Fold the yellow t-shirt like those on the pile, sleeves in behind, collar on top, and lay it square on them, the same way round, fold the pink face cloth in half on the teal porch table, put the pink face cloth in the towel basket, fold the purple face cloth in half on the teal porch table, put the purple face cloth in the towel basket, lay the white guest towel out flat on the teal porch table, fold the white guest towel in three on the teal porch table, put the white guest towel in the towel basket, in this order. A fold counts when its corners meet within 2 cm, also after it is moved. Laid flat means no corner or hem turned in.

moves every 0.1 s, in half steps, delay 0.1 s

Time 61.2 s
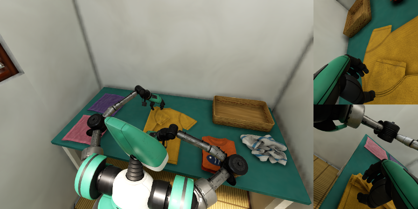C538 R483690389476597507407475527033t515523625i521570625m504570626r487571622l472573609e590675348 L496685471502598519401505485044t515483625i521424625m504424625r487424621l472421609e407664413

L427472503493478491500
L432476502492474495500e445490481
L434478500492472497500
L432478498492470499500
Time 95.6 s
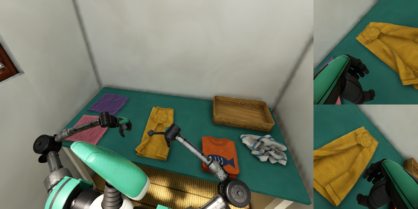C538 R516681392500600500504500600040t515520624i521574625m504574625r487575622l473577610e575664314 L452681410500600500452500412037t515480625i521427625m504427625r487427621l472424609e360659372

R511500495500496502500 L503506494500516502500t501486497i500507499m500504499
R512500495500496502500 L505506494498520502500t500497500i500502500m500501500
R515500493500496500500 L505508492498526504500t500492498i500505499m500503499
R517498491500494500500 L505508490497530506500t500506501i500498500m500500501
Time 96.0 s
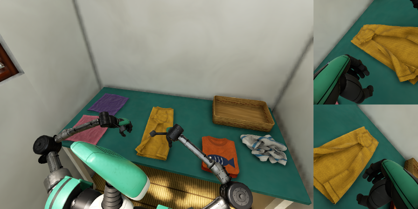C538 R519681391500600500501500600040t515520624i521574625m504574625r487575622l473577610e576665312 L453682408498600499441498419027t515472623i521431625m504429625r487428621l472426609e360661372

R519498492500492500500 L505510490497530506500
R519500492500494500500 L505510490498530504500i500497501
R519500494498494500500 L505510490498532504500
R517500493498494500500 L505508490500532504500
